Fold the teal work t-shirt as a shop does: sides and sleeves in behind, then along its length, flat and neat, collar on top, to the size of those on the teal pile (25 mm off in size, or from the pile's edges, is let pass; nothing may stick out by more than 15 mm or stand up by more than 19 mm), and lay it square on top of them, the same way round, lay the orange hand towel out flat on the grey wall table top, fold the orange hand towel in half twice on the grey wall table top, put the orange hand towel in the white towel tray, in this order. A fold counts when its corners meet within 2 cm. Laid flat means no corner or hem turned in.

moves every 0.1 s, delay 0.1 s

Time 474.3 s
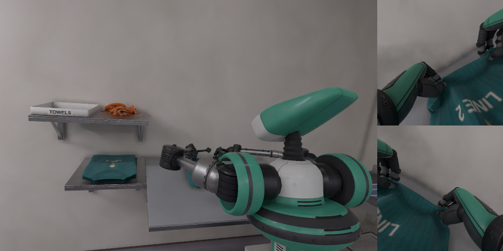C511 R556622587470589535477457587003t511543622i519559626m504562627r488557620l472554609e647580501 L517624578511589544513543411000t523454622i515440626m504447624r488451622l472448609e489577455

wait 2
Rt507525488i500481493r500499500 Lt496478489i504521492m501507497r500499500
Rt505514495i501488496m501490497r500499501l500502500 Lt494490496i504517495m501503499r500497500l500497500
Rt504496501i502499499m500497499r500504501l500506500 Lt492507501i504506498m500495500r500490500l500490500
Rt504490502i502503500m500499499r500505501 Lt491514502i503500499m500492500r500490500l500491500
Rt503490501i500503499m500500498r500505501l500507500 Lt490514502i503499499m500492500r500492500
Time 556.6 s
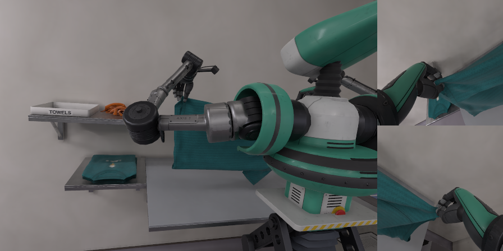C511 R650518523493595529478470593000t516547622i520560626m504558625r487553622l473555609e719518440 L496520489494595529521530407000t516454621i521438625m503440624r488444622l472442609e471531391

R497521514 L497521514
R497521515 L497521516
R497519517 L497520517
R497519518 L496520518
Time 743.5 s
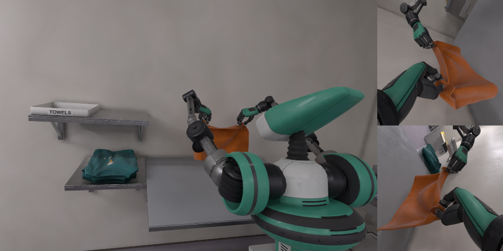C511 R593555582480587546403487481001t517544621i518560626m504558625r487553622l472555609e644550496 L527556567499586550404513475001t514456622i521440626m503441625r487446621l473444609e517553467

hold
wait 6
R500502500499500500500 L500501499
R501505500 L500504499499500500500
R500509499498499500500 L499509499498500500500
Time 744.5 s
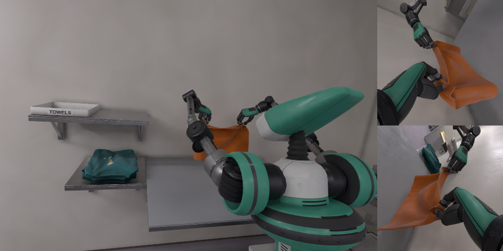C511 R593555582480587545403487481001t517544621i518560626m504558625r487553622l472555609e644550496 L527556567499586550404513475001t514456622i521440626m503441625r487446621l473444609e517553467

R501514499497499500500 L500513499497500499500
R501518498496500500500 L500517499496500499500
R502521497495500499500 L500520497494500499500
R503521495495499499500 L501520495494501499500
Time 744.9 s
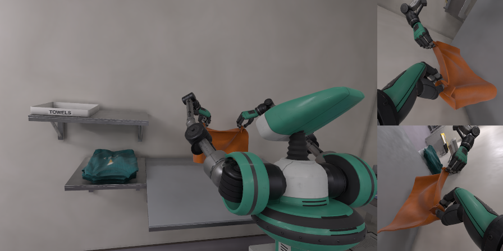C511 R593561582480589542403487481001t517544621i518560626m504558625r487553622l472555609e646554497 L527561566500588547404513475001t514456622i521440626m503441625r487446621l473444609e515556467

R502519492495499499500 L501518492494501499500
R503518487494500499500 L502516487494500499500
R503516483494500499500 L503515482494500499500
R504514480494499499500e524519501 L504514479495500499500
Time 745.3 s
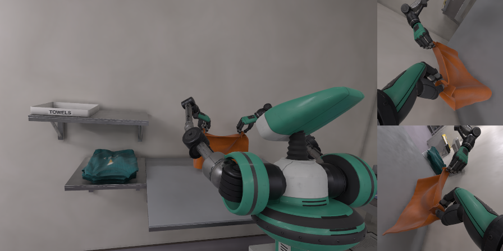C511 R594569579481592535403487481001t517544621i518560626m504558625r487553622l472555609e651562499 L527569563501592539404512474001t514456622i521440626m503441625r487446621l473444609e512562467

R504512478494499499500 L504511478495500499500
R505510477494499499500 L504509478494501499500
R505508477494500499500 L504508477494501498500
R505507477494500498500 L505508477494500499500e484511490
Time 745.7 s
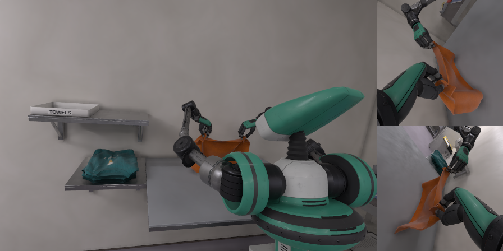C511 R596575570483595528403488481001t517544621i518560626m504558625r487553622l472555609e661570499 L529575554502595532404511474001t514456622i521440626m503441625r487446621l473444609e504571464

R505507477494500498500 L504509477494500499500
R505508477495499498500 L504509478494501499500
R505509478495499499500 L504511479495501499500
R505512479495499499500 L504512479495500500500
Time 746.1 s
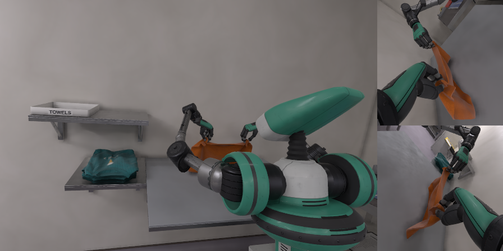C511 R599578561485597521402489482001t517544621i518560626m504558625r487553622l472555609e668575498 L531579545504597525404511473001t514456622i521440626m503441625r487446621l473444609e498576459

R504513479495499499500 L504513480495500500500
R504514480495499498500 L504514480495501499500
R504514481495499498500 L504515481496501499500
R503514484496500499500 L503514484496501500500
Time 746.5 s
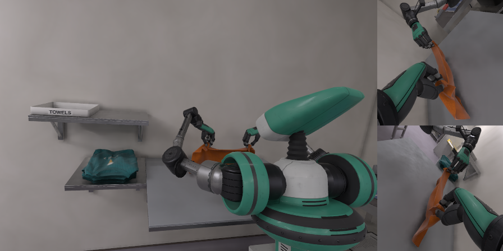C511 R601583552487598515402490481001t517544621i518560626m504558625r487553622l472555609e673580497 L533584537505598518404510473001t514456622i521440626m503441625r487446621l473444609e493581455

R503511487497500499500 L502512488497501500500
R502508491 L502508492
R501505494 L501505495499500500500
R500502497499499500500 L501502497499500500500
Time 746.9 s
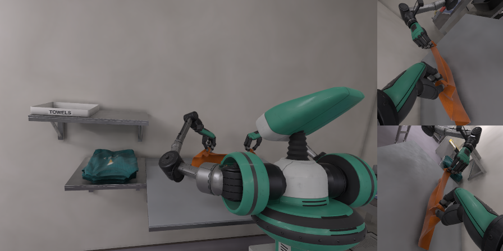C511 R602588547489599511402491482001t517544621i518560626m504558625r487553622l472555609e677584495 L534589531505599514404509474001t514456622i521440626m503441625r487446621l473444609e491585452

hold
hold
L500499500
hold
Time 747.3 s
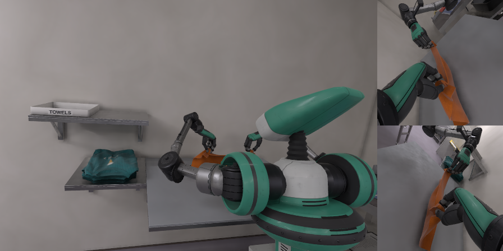C511 R602589546489599510402491481001t517544621i518560626m504558625r487553622l472555609e677584495 L535590531505599514404509474001t514456622i521440626m503441625r487446621l473444609e490585452

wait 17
R501501498 L500501498
R501502496 L500503496
R502505492 L501506493499500500500
R502508489499500499500 L502508490
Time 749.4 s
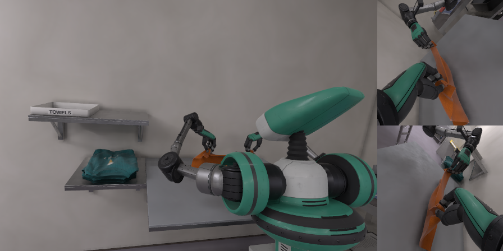C511 R602589545489599510402491481001t517544621i518560626m504558625r487553622l472555609e678585494 L535591530505599514404509474001t514456622i521440626m503441625r487446621l473444609e490586451

R503512486498500499500 L503511486498500500500
R503514484498500499500e514506492 L503514483
R504516482498500499500 L503517482498501500500e490507485
R504516481498500499500 L503518482498501500500
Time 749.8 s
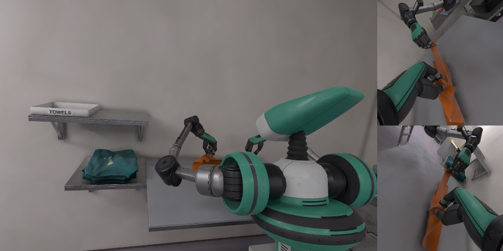C511 R603594540490599508402492481001t517544621i518560626m504558625r487553622l472555609e682587492 L536595525505599512404508474001t514456622i521440626m503441625r487446621l473444609e488589447

R503517481498500499500 L504517482498500500500
R504518482498500499500 L504518482498500500500
R504517482 L504518483498501500500
R504517482498500499500 L503519483498501501500
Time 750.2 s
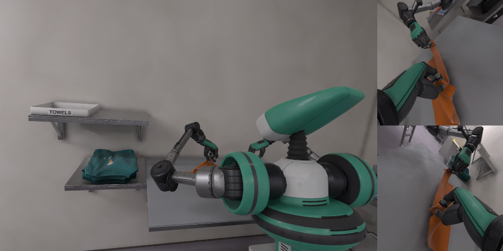C511 R605601533492599506402493481001t517544621i518560626m504558625r487553622l472555609e688590488 L538602518505599509404507474001t514456622i521440626m503441625r487446621l473444609e484592441

R503518482 L503518482498501501500
R503518483499499498500 L503519482
R503518483499499499500 L503519483498500500500
R504518483498499499500 L503519484498500500500
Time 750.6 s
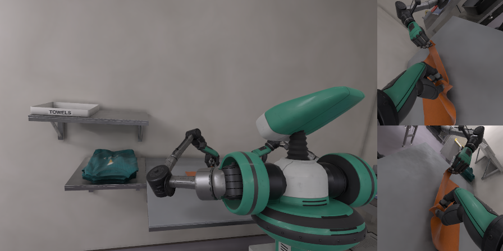C511 R606609526493600504402494481001t517544621i518560626m504558625r487553622l472555609e693593484 L539610510504600507403506475001t514456622i521440626m503441625r487446621l473444609e481595435

R504519484498499499500 L503519485498501501500
R503518485 L504519485
R502516487499499499500 L503517487499501500500
R502513489 L502513489499501500500
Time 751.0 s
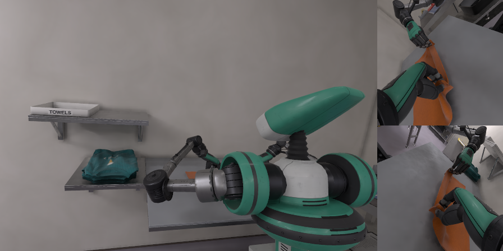C511 R608616519495600502402495480001t517544621i518560626m504558625r487553622l472555609e697596480 L541618504504600504403504476000t514456622i521440626m503441625r487446621l473444609e480597429

R502509493 L501509493
R501506496 L501506496
L501502498
L500500499
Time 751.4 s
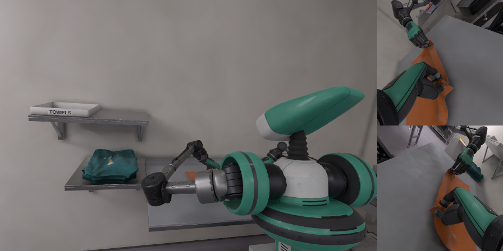C511 R609620516495600502402496479001t517544621i518560626m504558625r487553622l472555609e699596478 L541623501504600503403504477000t514456622i521440626m503441625r487446621l473444609e479598426

hold
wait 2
R500500499 L500500500
R500501499499500500500 L501501499499500500500
R500503499 L501502499499500499500
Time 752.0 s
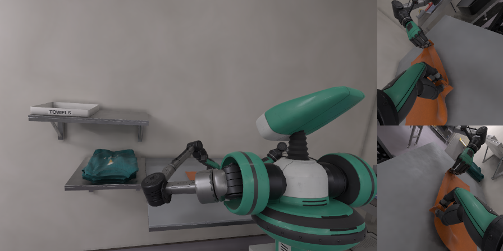C511 R609621516495600502402496479001t517544621i518560626m504558625r487553622l472555609e699597477 L541623501504600503403504477000t514456622i521440626m503441625r487446621l473444609e479598426

R500504498499499501500 L501503498499501498500
R499505497498499501500 L502505498499501498500
R499506496498499501500 L503506497499500498500
R498507496498499501500 L503507497499500498500
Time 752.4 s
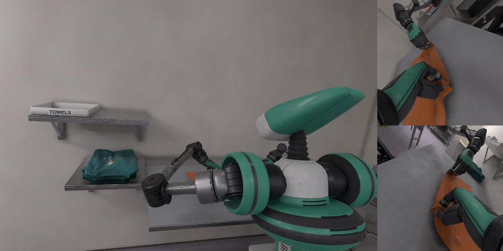C511 R608623515494600499403494478000t517544621i518560626m504558625r487553622l472555609e699597477 L542625500506600502403506478000t514456622i521440626m503441625r487446621l473444609e479599426

R498507496499500502500 L503507497i499519492
R497507495 L504507497500500498500
R497507495500500502500 L506507496e498500496
R497507494 L506507496
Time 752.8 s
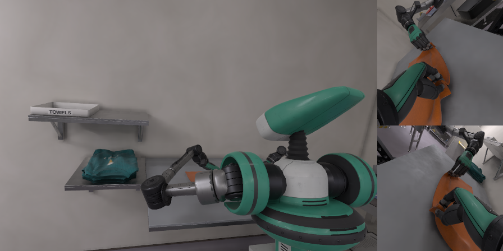C511 R607626513492600498403492478000t517544621i518560626m504558625r487553622l472555609e700599476 L544628499509600501403509477000t514456622i521440626m503441625r487446621l473444609e479600424

R496506494500500502500 L506506497501500499500
R496505495 L505506498
R496504495 L504505498500500499500
R497503497 L504503498
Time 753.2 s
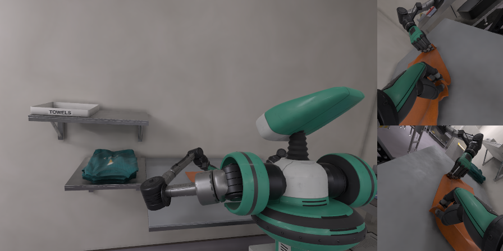C511 R606628511490600498403490478000t517544621i518560626m504558625r487553622l472555609e700600475 L546630498510599502403510477000t514456622i521440626m503441625r487446621l473444609e478600423

R498501498499500501500 L503502498
hold
hold
R500500500
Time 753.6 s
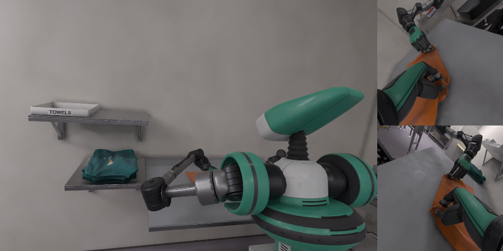C511 R605629511489599497403489478000t517544621i518560626m504558625r487553622l472555609e700600475 L547631497510599502403510477000t514456622i521440626m503441625r487446621l473444609e479601423

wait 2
R499500499
R498501499 L500500500
R498501499 L500501500
R498501499 L500502500
R498501499 L500502500
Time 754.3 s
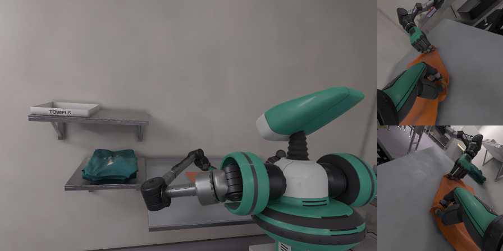C511 R605629510489599497403489478000t517544621i518560626m504558625r487553622l472555609e700601475 L547631497510599502403510477000t514456622i521440626m503441625r487446621l473444609e479601423

R497502499 L501502500
R498502500
R499502500
R501499500t502522490i502481493m501492497 L498499499t504477489i499517493m501507497
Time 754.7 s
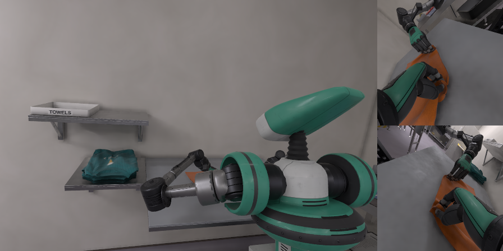C511 R604630510489599497403489478000t517544621i518560626m504558625r487553622l472555609e699601475 L547632497510599502403510477000t514456622i521440625m503441625r487446621l473444609e479601423

R504497500t500510496i502488496m500496498r500503500l500503500 L496498499t503490496i499511497m501504499r500497500l500498500
R506495501t498493502i502498499m500502500r500508500l500506500 L494497498t501507501i499501499m500498500r500493500l500494500
R507497501t497488502i501501499m500504500l500506500 L493498498t501512502i499498500m500497500r500492500l500494500
R507498501t497486502i501503499m500504500r500508500l500507500 L493499498t501514502i499497500m500496500r500493500l500493500
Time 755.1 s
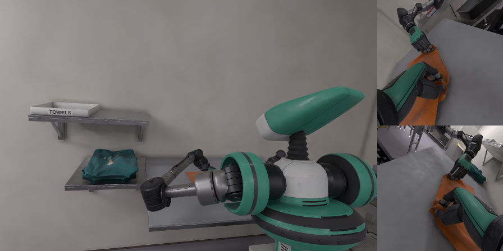C511 R605629510489599497403489478002t518543622i520560626m504559625r487556622l472558609e700601475 L546631497510599502403510477002t514457622i522440626m504440625r487443621l473442609e478601422

R507499501t498487502i501505500m500505501r500505500l500507500 L493499498t501514502i500495500m500496500r500495500l500494500
R507500501t499493501i501505500m500504500r500505500l500506500 L493499498t500507501i500495500m500496500r500496500l500494500
R507500501t500497500m500504500r500504500l500505500 L493500498m500497500r500497500
R506500501t501498500i500504500m500504500r500505500l500505500 L494500498t500502500i500496500m500496500r500496500l500496500
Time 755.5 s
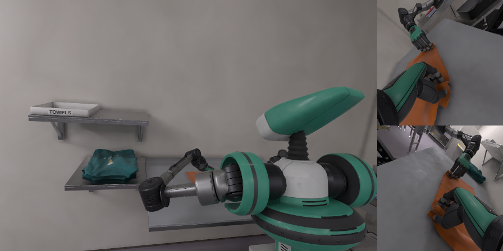C511 R608629511489599497403489478022t514527625i521564625m504565625r487564622l472566609e702600473 L543631496510599502403510477022t515473625i521436625m504436625r487435621l473433609e477600420

R506499501 L494500498i500497500
R506500501t500496500i500504500m500504500r500504500l500504500 L493499498t500504500i500496500m500496500r500495500l499496500
R507500501t500497500 L493500499i500497500m500497500
R507500501t500496500i500504500m500504500r500504500l500504500 L493500499t500504500i500496500m500496500r500496500l500496500
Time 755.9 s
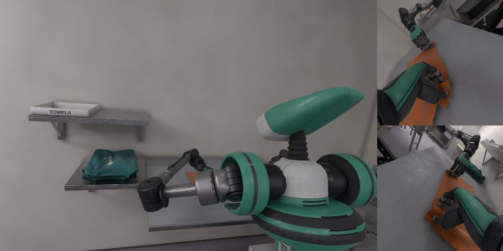C511 R610629511489599497403489478029t515525625i521568625m504569625r487569622l472571609e703599472 L540631495510599502403510477028t515475625i521432625m504432625r487431621l473429609e476599418

R507499501t500497500 L494500498t500503500i500497500m500497500r500497500l500497500
R506499500t500495500i500505500m500504500r500504500l501505500 L493500498t500504500i500496500m500496500r500496500l500496500
R506500500 L493500498t500504500i500497500m500497500l500497500
R506500501t500496500i500504500m500504500r500504500l500504500 L493500498t500505500i500496500m500496500r500496500l500496500
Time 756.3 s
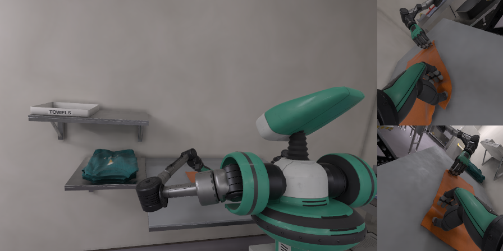C511 R613629512489599497403489478037t515521624i521573625m504573625r487573622l472576609e705598471 L538631495510599502403510477036t515478625i521427625m504427625r487426621l473425609e476598417

R507500501t500497500 L494500498i500497500m500497500l500497500
R507499501t500496500i500504500m500504500r500505500l500504500 L494500498t500505500i500496500m500496500r500496500l500496500
R507499501m500503500 L493499498t500505500i500497500m500497500l500497500
R505500501 L494499499t500505500
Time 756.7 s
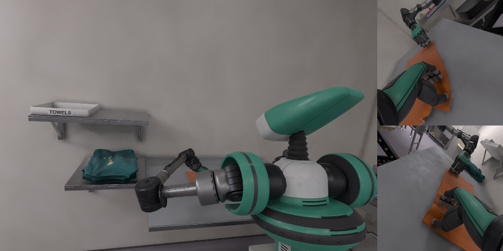C511 R615629512489599497403489478046t515517624i521577625m504577625r487578622l472580609e706597470 L535631494510599502403510477045t515483624i521423625m504423625r487422621l473421609e475597415

Ll500499500
Lt500501500
Lt500499500
hold
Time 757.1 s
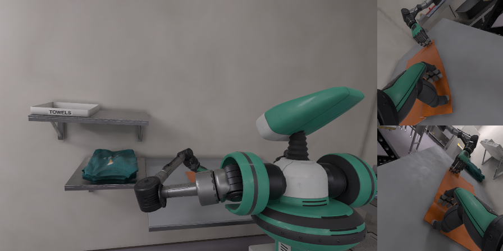C511 R617629513490599497403489478050t515515624i521579625m504579625r487580622l473582609e707597469 L534631494510599502403510477051t515487624i521421625m504421625r487420621l473418609e475597414

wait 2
R498500499 L500501500
R495501499 L500502501
R494501498 L500502502
R496502499 L500502503
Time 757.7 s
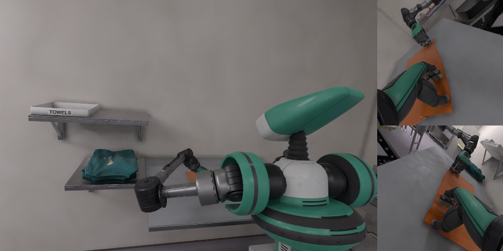C511 R616629512490599497403489478050t515515624i521579625m504579625r487580622l473582609e706597469 L534631494510599502403510477050t515486624i521421625m504421625r487420621l473418609e475597414

R498502499
R499502500
R499501500
R500502500
hold
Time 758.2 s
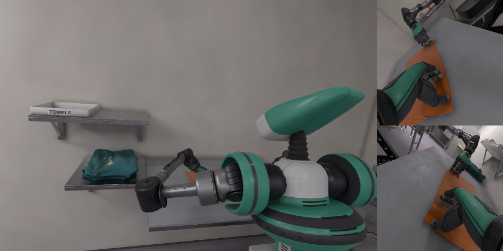C511 R615630512490599497403489478050t515514624i521579625m504579625r487580622l473582609e706598470 L534631495510599502403510477050t516486624i521421625m504421625r487420621l473418609e475597415

R500501500
R500501501 L501501498t499500500
R501501501t501499500 L501501495
R502501501 L502501494
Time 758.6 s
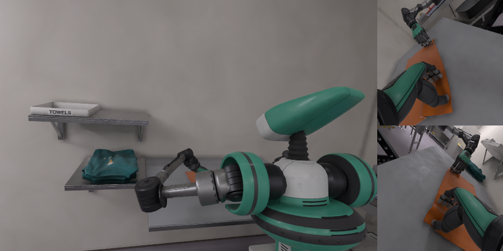C511 R615630512490599497403489478050t515515624i521579625m504579625r487580622l473582609e706598470 L534631494510599502403510477050t514486624i521421625m504421625r487420621l473418609e475597415

R503501500 L502501494
R503501500 L502501494
R503502500 L502501493
R503502501 L502501493t502500500
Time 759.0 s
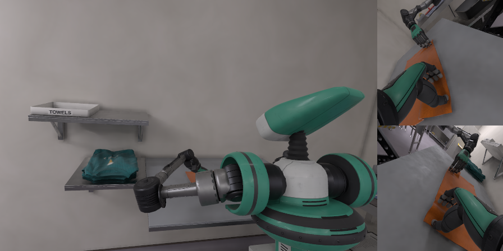C511 R616630512490599497403489478049t515515624i521579625m504579625r487580622l473582609e706598469 L535631492510599502403510477050t513486624i521421625m504421625r487420621l473418609e474596413

R504501501 L502501493
Rt500497501 L502502494
R503502500 L502501494t502500500
R503502500 L502501494
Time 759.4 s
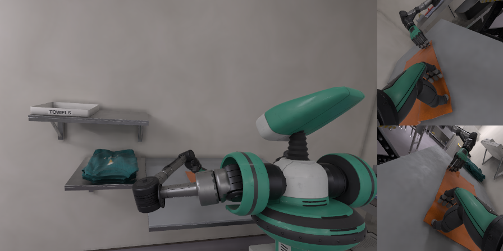C511 R617630512490599497403489478049t515515624i521579625m504579625r487580622l473582609e707597469 L535632489510599502403510477049t514485624i521421625m504421625r487420621l473418609e474595411

R503502501t500496500 L502501494t503501500
R502502501500500500500 L501501496t503501501
hold
R501502500
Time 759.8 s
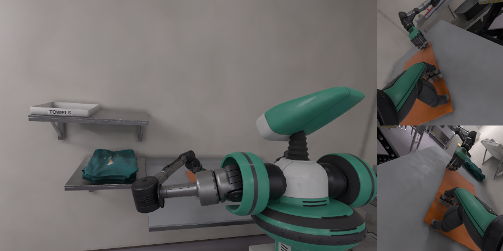C511 R617630513490599497403490478050t515515625i521579625m504579625r487580622l473582609e707597469 L536631488510599502403510477049t515485624i521421625m504421625r487420621l473418609e473594410

Rt499496500
Lt502502500
hold
R501500500 L500500500
R500498500 L500497500
R500495500 L500494500t502502500
R500491500t500499500 L500491500
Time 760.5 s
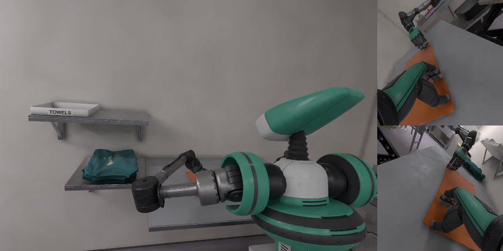C511 R618630513490599497403490478052t515512624i521579625m504579625r487580622l473582609e707597469 L536631488510599502403510477050t516486625i521421625m504421625r487420621l473418609e473594410

R500487499t500501500 L499488500t499500500
R499486499t500502500m500501500 L500486503i500499500m500499500r500499500l500499500
R497487500 L500486506t498499500
R495487500t500501500i500502500m500502500r500501500l500502500 L501486512t499501500i500498500m500498500r500498500l500498500
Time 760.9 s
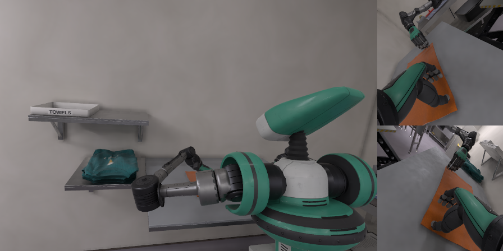C511 R617625512490599497403489478052t515512625i521579625m504580625r487580622l473582609e707596469 L536626488510599502403510477051t516486625i521421625m504421625r487420621l473418609e473593410

R493487500 L501485519
R491487500500500499500t500498500i500503500m500503500r500503500l500503500 L503485525500501501500t500503500i500497500m500497500r500497500l500498500
R489489500m500502500 L503486529
R487489500500500499500t500496500i500503500m500503500r500504500l500503500 L504487532t500503500i500497500m500497500r500497500l500497500
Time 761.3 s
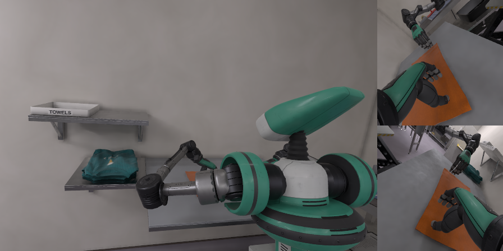C511 R614620512490600497403490478055t515512625i521582625m504582625r487582622l473585609e705596472 L536620497510600502403510478055t515488625i521418625m504418625r487418621l473416609e476596419

R486489499 L505488533500500501500
R486489499501500499500t500497500i500503500m500503500r500503500l500502500 L506489533t500503500i500497500m500497500r500497500
R486491499l500502500 L506491532l500498500
R484492498t500497500i500504500m500503500r500503500 L507492532501500501500t500504500i500496500m500496500r500496500l500499500
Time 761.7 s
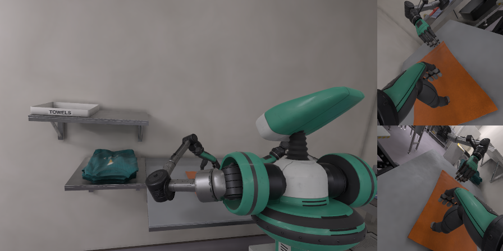C511 R609616512492600498403492478061t515509625i521585625m504585625r487586622l472588609e701597476 L538616510509600501403509478061t515491625i521415625m504415625r487415621l473413609e482598433

R483492498500500499500l500502499 L509493533l500498500
R481492498t501496500i500504500m500504500r500504500l500503499 L512492535500500502500t500504500i500496500m500496500r500496500l500497499
R480491498500500499500 L514492537
R479492498t500496500i500503500m500504500r500503500l500505498 L515493537t500504500i500497500m500497500r500497500l500496499
